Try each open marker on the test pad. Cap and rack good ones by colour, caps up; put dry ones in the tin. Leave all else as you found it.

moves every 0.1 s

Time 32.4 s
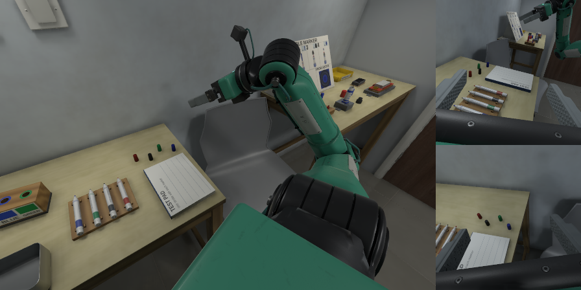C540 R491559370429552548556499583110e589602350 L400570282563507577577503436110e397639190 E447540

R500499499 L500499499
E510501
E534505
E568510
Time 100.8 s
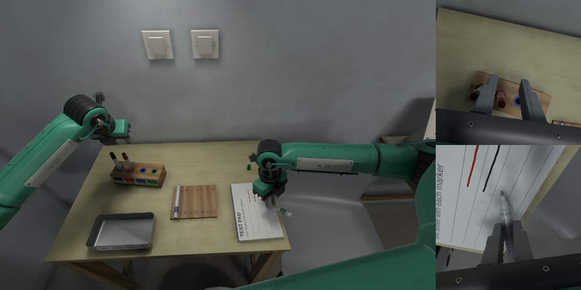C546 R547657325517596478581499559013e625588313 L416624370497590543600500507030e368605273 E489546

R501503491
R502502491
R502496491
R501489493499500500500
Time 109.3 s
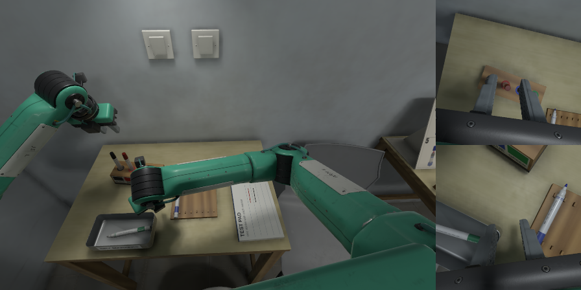C546 R450647324480593530581498559031e550606330 L413606365496590543600500509030e366598274 E489546

R516498510500519501500
R516498509501518501500
R517498509501518501500
R517498509501518501500e506493504
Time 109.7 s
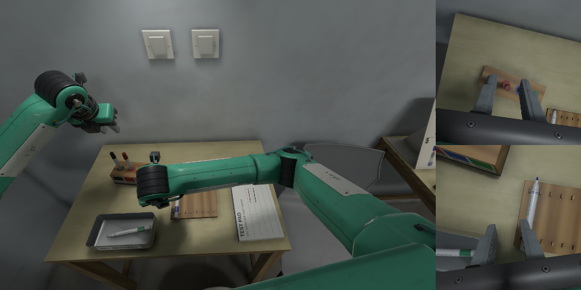C546 R457647328487593535594499535031e553609329 L413606365496590543600500509030e366598274 E489546

R517498509501518500500e504485508
R516497509501518500503e504484509 Le503503502
R516498508501518501500e504485508
R513498507501515501500e504488506
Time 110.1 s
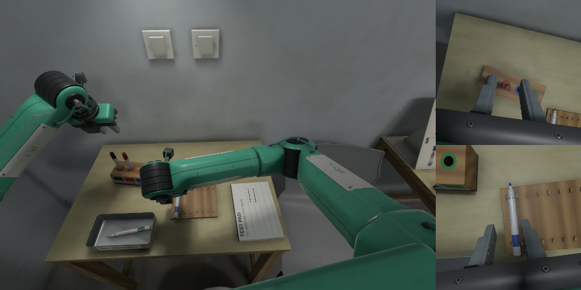C546 R464646332496592539600500509034e555603332 L413606365496590543600500509030e366599274 E489546

R507499503e502494503
hold
R501499499
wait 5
R502499499
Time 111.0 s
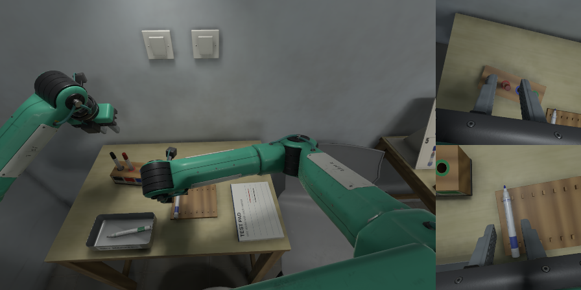C546 R465646332498592539600500505034e555601333 L413606365496590543600500509030e366599274 E489546

hold
hold
hold
R500519510
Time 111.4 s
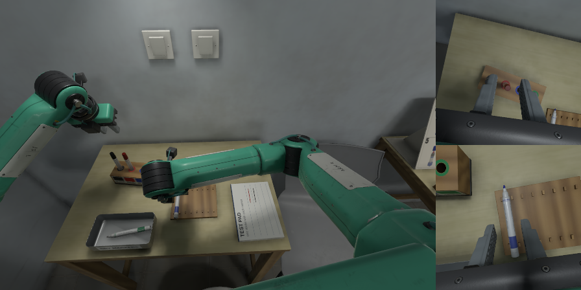C546 R465647333498592539600500506034e555601333 L413606365496590543600500509030e366599274 E489546

R499537518500501500500
R501535515
R501523508
R501516503
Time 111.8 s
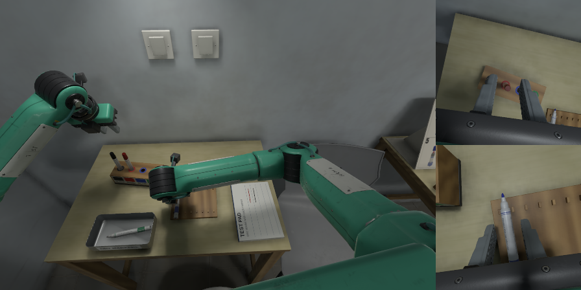C546 R464660339498592539600500504034e556605331 L413606365496590543600500509030e366599274 E489546

R501513500
R500507499
hold
R501500500
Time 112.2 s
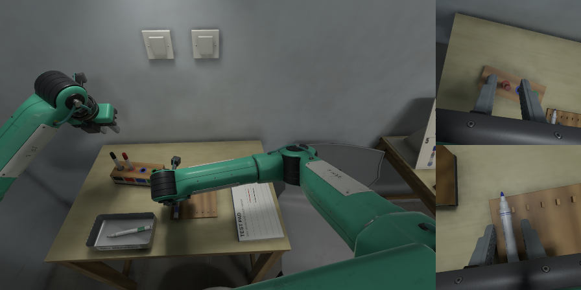C546 R464663339498592539600500505034e556607330 L413606365496590543600500509030e366599274 E489546

R501499500500500500466
R501499499
hold
hold
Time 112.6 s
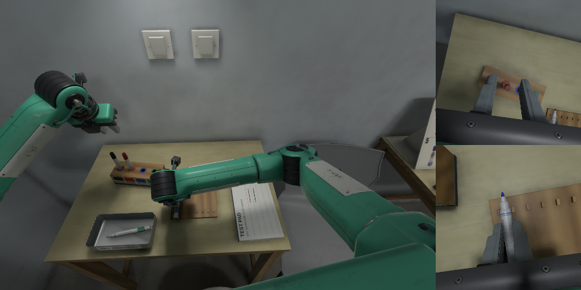C546 R464663339498592539600500505013e556607330 L413606365496590543600500509030e366599274 E489546

R501497499
R501488499
R501478500
R501474500
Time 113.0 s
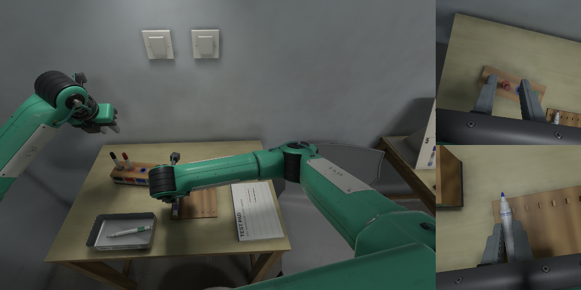C546 R464657339498592539600500505013e556605331 L413606365496590543600500509030e366599274 E489546

R502475499
R501484499
R501494500
hold
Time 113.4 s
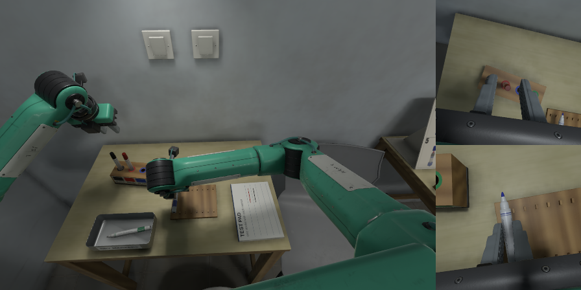C546 R464652339498592539600500505013e556603332 L413606365496590543600500509030e366599274 E489546

hold
R521499501495494498500
R542499503491488496500
R552498505489486495500
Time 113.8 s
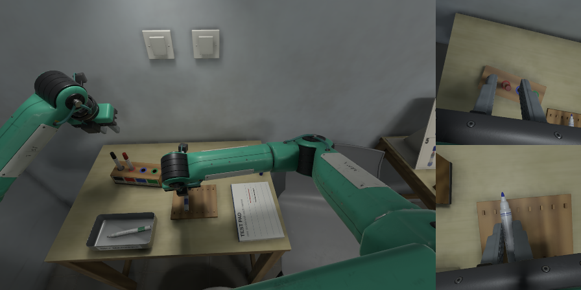C546 R473652340498594533599497513013e566601333 L413606365496590543600500509030e366599274 E489546

R552498505489486494500
R551498505489486494500e547483499
R550498504490486494500
R551498504490486494500
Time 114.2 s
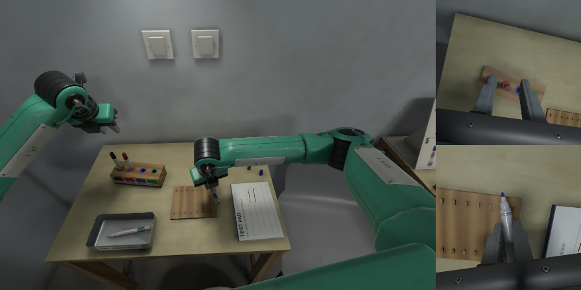C546 R497651342501599516593493537013e586594333 L413606365496590543600500509030e366599274 E489546

R551498505489486494500
R551498505489486494500
R551498504489486494500
R551497504490487494500
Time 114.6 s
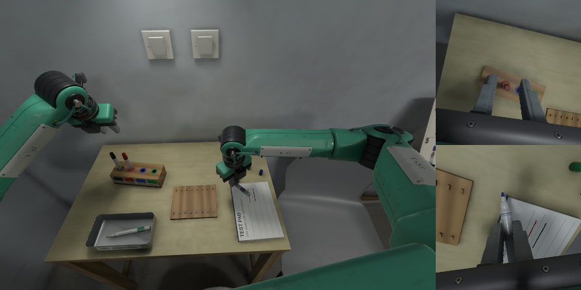C546 R519651344508600501582493557013e603589328 L413606365496590543600500509030e366599274 E489546

R551497505490487494500
R551498505489486494500
R551498504489486494500
R550498504490487494500
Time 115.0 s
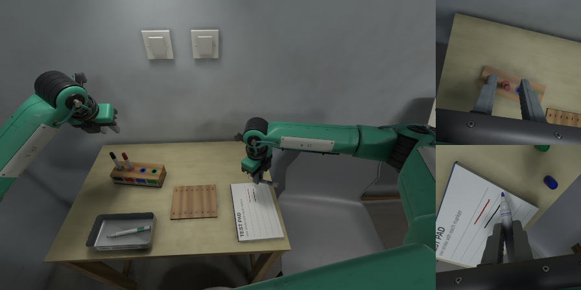C546 R540650346517598487568497573013e616583322 L413606365496590543600500509030e366599274 E489546

R545499502491488495500
R532506497494492497500
R519513491498496498500
R508513489
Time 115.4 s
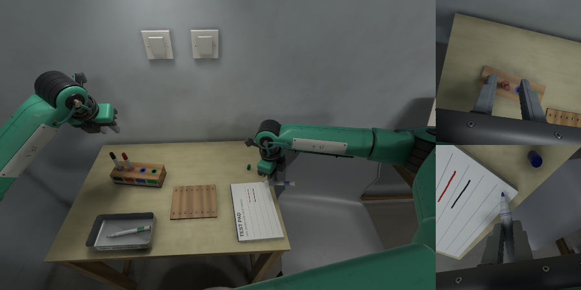C546 R553654344523596483560500580013e622582318 L413606365496590543600500509030e365599274 E489546

R503508491
R501505492500500500500e500499500
R500503490
R500502488
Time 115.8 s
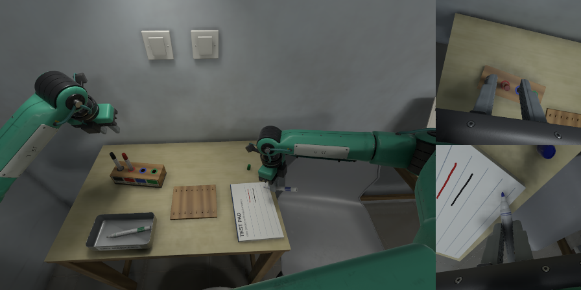C546 R553656341523596483560500580013e624582317 L413606365496590543600500509030e366599274 E489546

R501501487
R502501486
R502502485
R501503485
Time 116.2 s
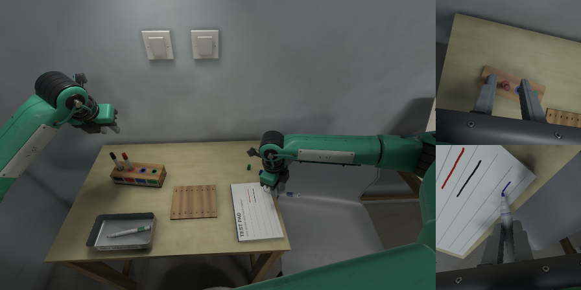C546 R553656336522596484561499580013e626582315 L413606365496590543600500509030e366599274 E489546

R501503485
R502504485
R502504484
R502504483
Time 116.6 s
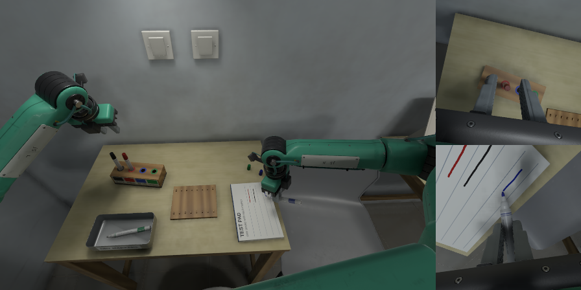C546 R554657331522596484561499579013e627583313 L413607365496590543600500509030e366599274 E489546

R502504484
R502504487
R502504489
R501503491
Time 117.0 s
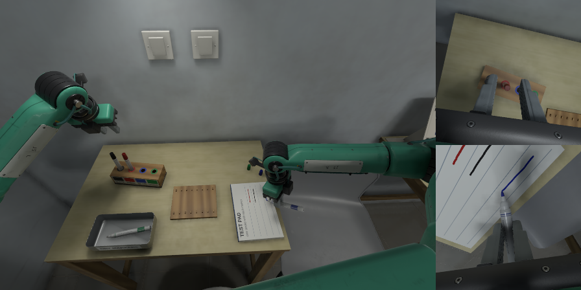C546 R554657326522596484561499579013e628583312 L413606365496590543600500509030e366599274 E489546

R501501492
R501495492
R501489493499499500500
R496486499502498504500
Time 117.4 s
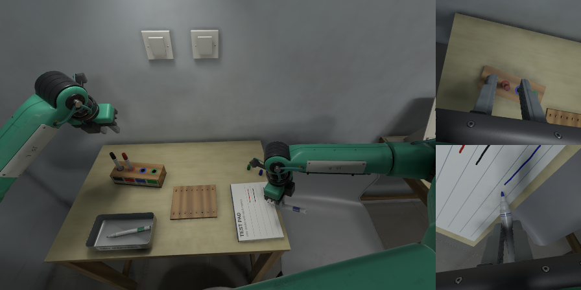C546 R554655324523596483560500580013e629583311 L413606365496590543600500509030e366599274 E489546

R491486504505497508500
R487487508508496511500
R486489509508496511500
R491493505506497508500
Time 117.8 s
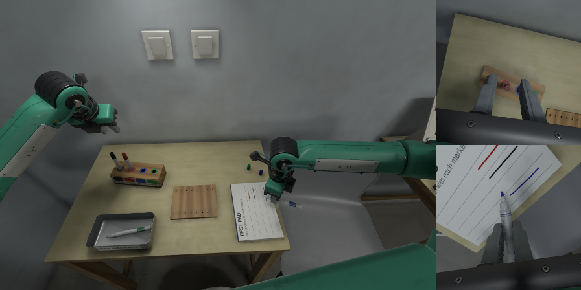C546 R550650327510599493556500583013e632580309 L413606365496590543600500509030e366599274 E489546

hold
R500499500
hold
hold
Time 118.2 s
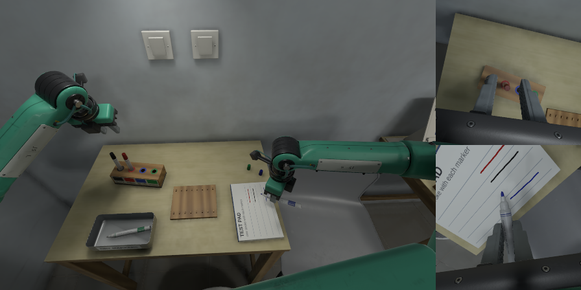C546 R549650328507600496555500584013e633580308 L413606365496590543600500509030e366599274 E489546

hold
hold
R499500498
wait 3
R501498512502497506500 L522506498499504500500
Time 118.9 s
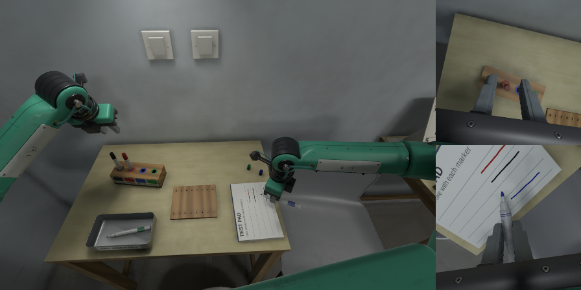C546 R548650327507600496555500584013e633580308 L413606365496590543600500509030e366599274 E489546

R502496525504493513500 L545514498499508500500
R504495531504492516500 L556517498500510500500
R504495531505492517500 L555516497500510500500
R503494530505492517500 L553516497499510500500
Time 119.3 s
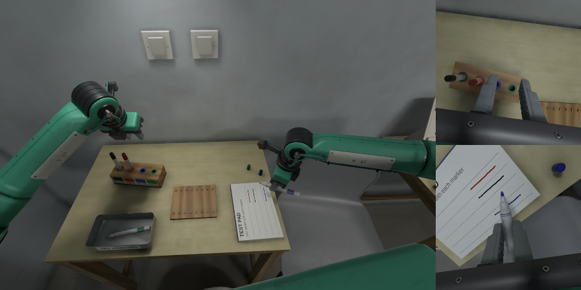C546 R549648340486599501545506589013e639577301 L434613364501591542600500496030e374603281 E488546

R502494529505492516500 L552517497499510500500
R502494529505493516500 L552517497500510500500
R502494529505492517500e506496493 L554517497500510500500e532513516
R502493530505492517500 L554516497499510500500
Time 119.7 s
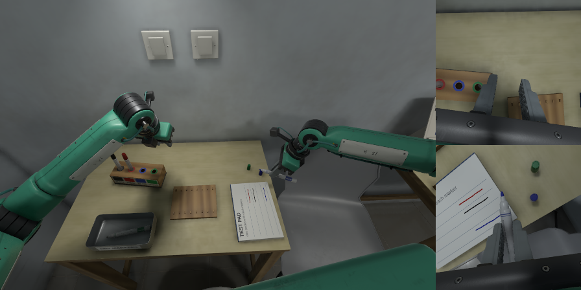C546 R551646353462592504532509594013e643575296 L457621364507591541598501481030e386608288 E489546

R503493530505492516500 L553517497499510500500
R502493529505492516500 L553517497500510500500
R502493528505492516500 L553516496500510499500
R502492528505493516500 L552516497499509499500
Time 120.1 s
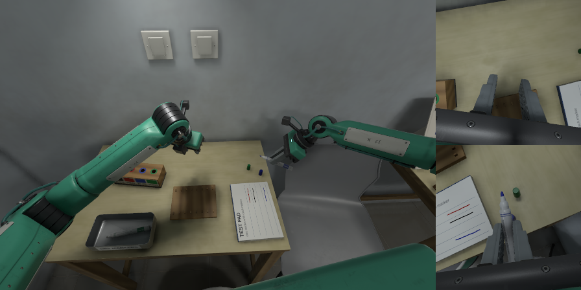C546 R552643366441580504518508598013e643577295 L480629363512592538594501467030e400611294 E489546

R503493527505493516500 L552517497499509500500
R503493528505492516500 L553517496500510500500
R503492528505492516500 L553516496500510500500e539506509
R503492527505492516500 L552516497500510500500e541505508
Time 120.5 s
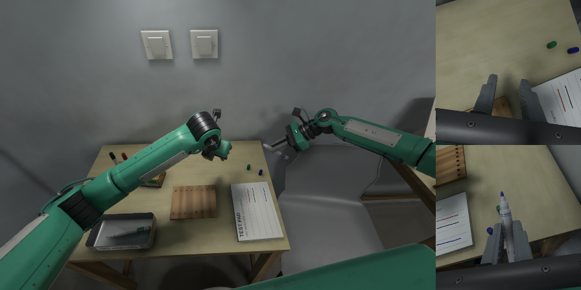C546 R553640378423564501505504600013e639583298 L503636362517592535589501454030e416613299 E488546

R502492525505493515500 L553516497499510499500
R501494515503495510500 L553516496499510499500
L553516496500510500500
R499498499 L552515496500510500500
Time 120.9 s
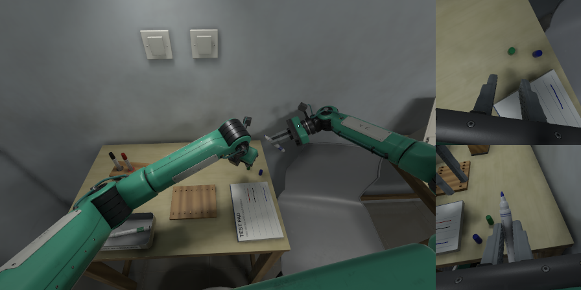C546 R554638385414551498497500600013e634589302 L526644361522593530581500441030e433613301 E489546

L548513496500509499500
L530508498500506499500
L510503499
hold
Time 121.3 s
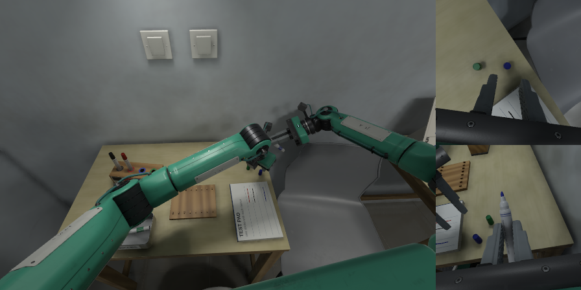C546 R554638385414551498497500600013e634589302 L539648360524593528575500434030e444611302 E488546

hold
hold
hold
L505518506
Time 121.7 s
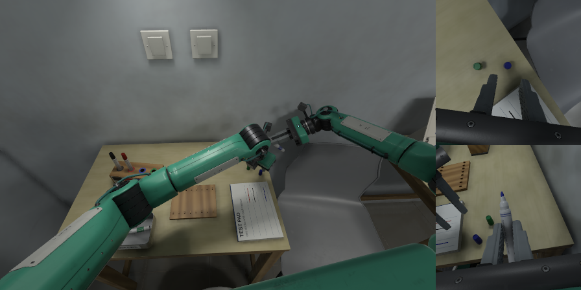C546 R554638385414552498497500600013e634589302 L539648360525593528575500434030e444612302 E489546

L509535511
L508532510e518507493
L504520506
L502514503
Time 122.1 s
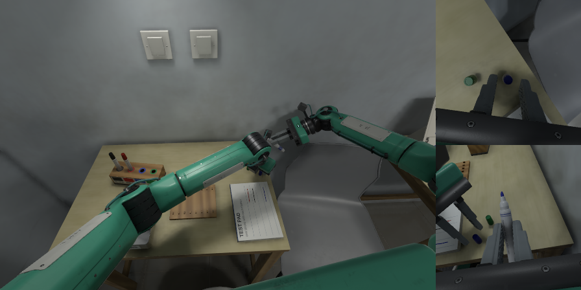C546 R554639385414551498497500600013e634589302 L543661364525593528575500434030e449614300 E489546

L502512503
L502507501
hold
hold
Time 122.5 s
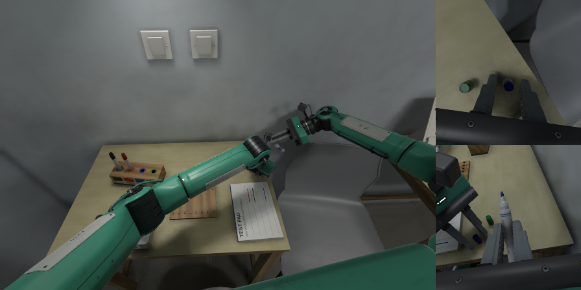C546 R554639385414552498497500600013e634589302 L544665365525593528575500434030e451615299 E489546

L499499499500500500470
hold
hold
hold
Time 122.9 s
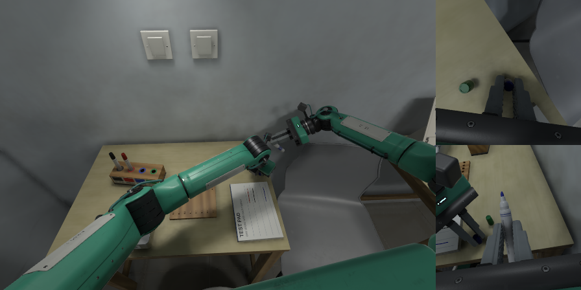C546 R554638385414552498497500600013e634589302 L544665365525593528575500434013e451615299 E489546

L499495499
L498479501501500498500
L497463503501500495500
L495462506500500490500
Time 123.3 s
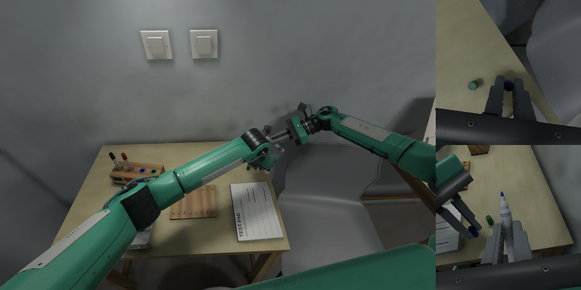C546 R554638385414551498497500600013e634589302 L543656366528592529575498434013e449613301 E488546

L494470509500500486500
L493473511500500483500
L492473512500500482500
L492474512501500482500
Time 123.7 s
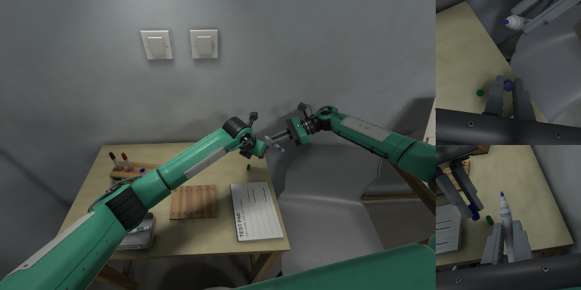C546 R554638385414552498497500600013e634589302 L540643372551581528572478434013e440615300 E489546

L492473512501500482500
L491472512501500482500e489510493
L491472511501500482500
L491473511500500482500
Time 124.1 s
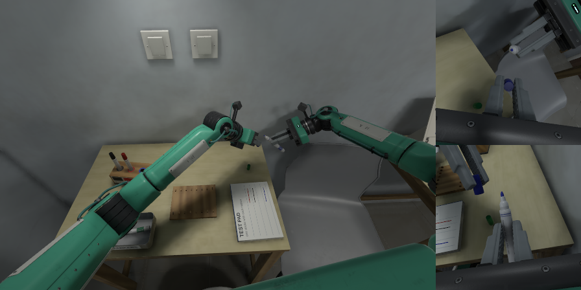C546 R554638385414552498497500600013e634589302 L537632377570565529564461434013e434619298 E489546

L491472512500500482500
L491473512501500482500
L491474511501499483500
L494483506500499489500
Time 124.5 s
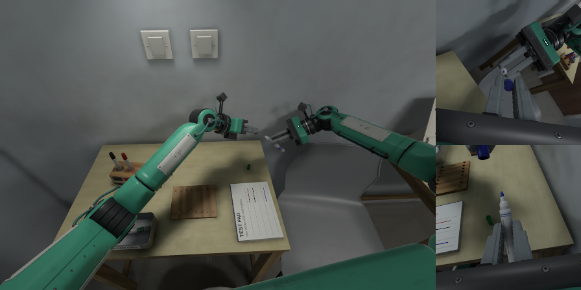C546 R554638385414552498497500600013e634589302 L534621382584545530552446434013e432621295 E489546

hold
hold
hold
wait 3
L498499498
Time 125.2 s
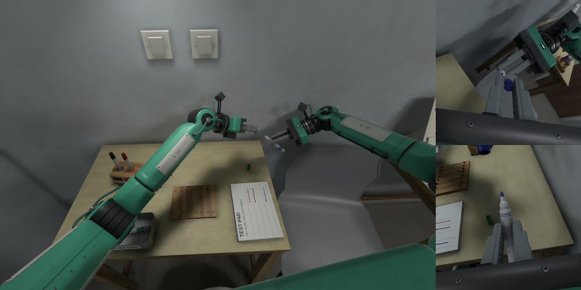C546 R554638385414552498497500600013e634589302 L534621383585544530552445434013e432622295 E489546

hold
hold
hold
L508506503501500500500
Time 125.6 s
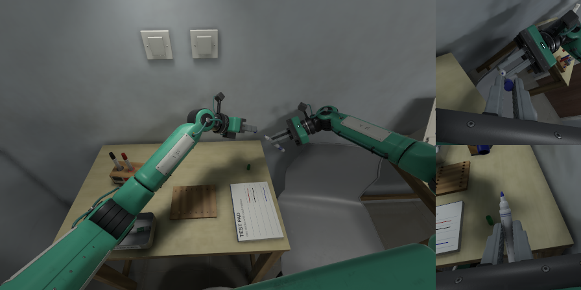C546 R554638385414552498497500600013e634589302 L533621382585544530552445434013e432622295 E489546

L516513507501500501500
L519515507
L516514505501499501500
L512512502
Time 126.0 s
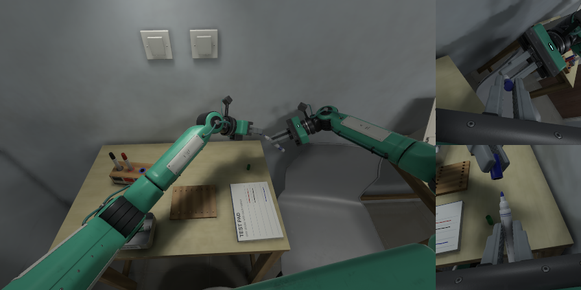C546 R554638385414552498497500600013e634589302 L541627385584545530552447433013e438621296 E488546

L509509500
L508508499
L509507499
L509506499
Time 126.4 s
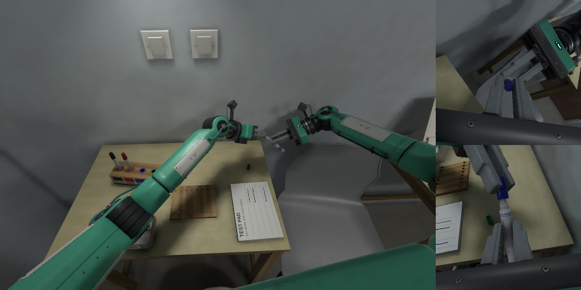C546 R554638385414552498497500600013e634589302 L544631386584545531553447433013e442621296 E489546

L507506499
L506506499
L506506499
L507507499
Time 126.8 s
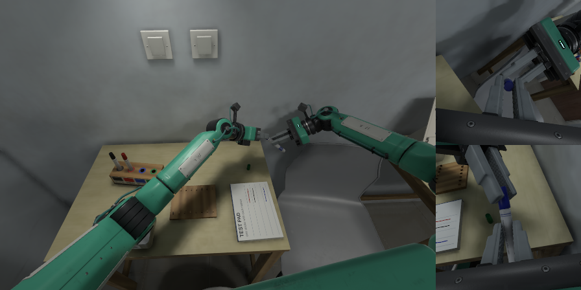C546 R555639385415553498498500600013e634589302 L548634386584545531552447433013e445621295 E489546

L508507499500500501500
L507507498
L505506498
hold
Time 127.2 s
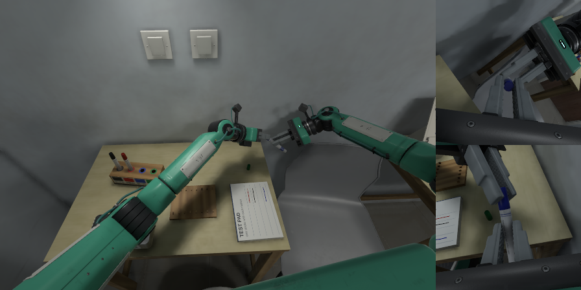C546 R556640385415553498498500600013e635588302 L549634386584544531552447433013e446621295 E489546

hold
L502503498
L500500498
L498499498
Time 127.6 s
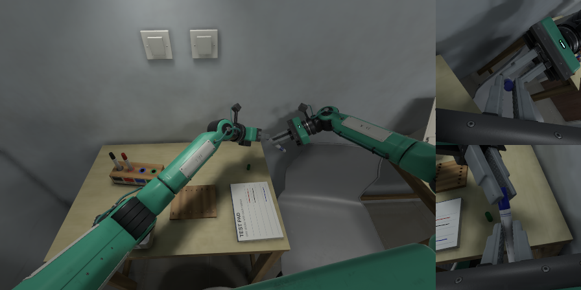C546 R555639385415553498498500600013e634588302 L548634386584545531553447433013e445621295 E489546

L497497499
L496496499
L495495499
hold
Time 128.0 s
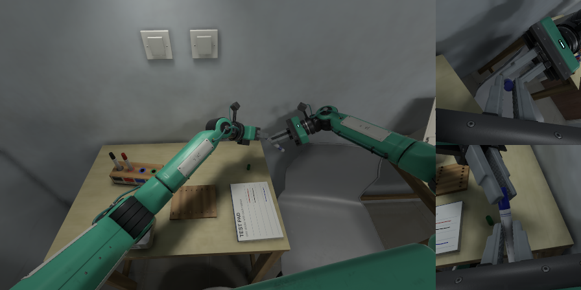C546 R554638385414552498497500600013e634589302 L547633386584545531553447433013e444621296 E489546

hold
hold
R501499499500500500520
hold
hold
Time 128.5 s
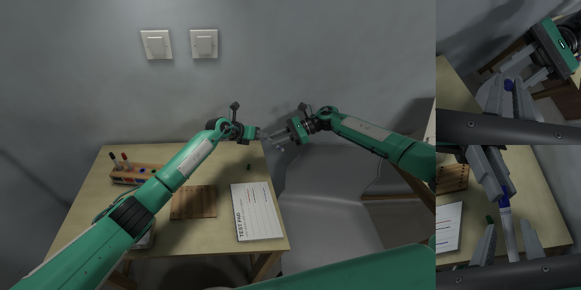C546 R554638385414551498497500600033e634589302 L547633386584545531553447433013e443621296 E489546

hold
R507495499499504498500
R521488500497510496500
R524485500497513496506 L488494496499499501500e494502499
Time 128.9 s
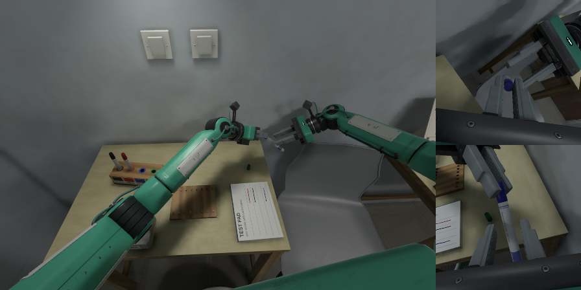C546 R558636385416554502504502600033e637586299 L547633386584545531553447433013e444621295 E489546

R516490500497512496500 L468488493498496504500e476504498
R505497499497511496505 L452486490497494507500e462503497
R502499500497511496500 L445488489496492509500e458501497
R503499500496512496505 L445491488496491510500e460499496
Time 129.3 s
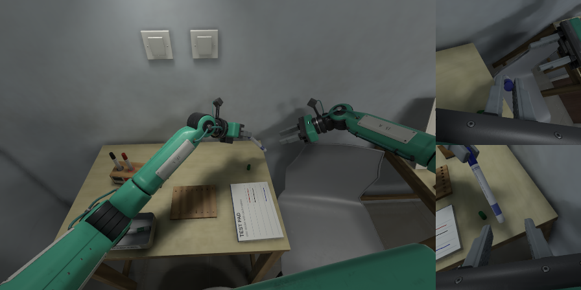C546 R564634386421560516524507597049e642581295 L526628382574556537565451442013e429623294 E489546

R505499500496513496500 L446492487496491511500e461497496
R505499499496514495505 L445491487495491511500e463495496
R504499499496515494500 L444491487495491511500e464494495
R504499499496516494506 L443491487496491511500
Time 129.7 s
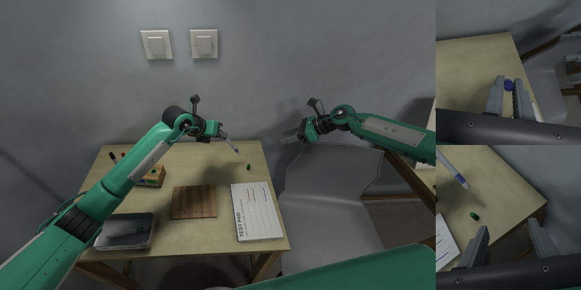C546 R565635386431567528545510589060e645577292 L503624377559569542580459455013e412621291 E488546

R504499500496516495500 L444492487496492511500
R504499499495516495505 L444492486495492510500
R505499499495516495500 L444492487495491510500
R505499499495516494505 L444492487495491511500
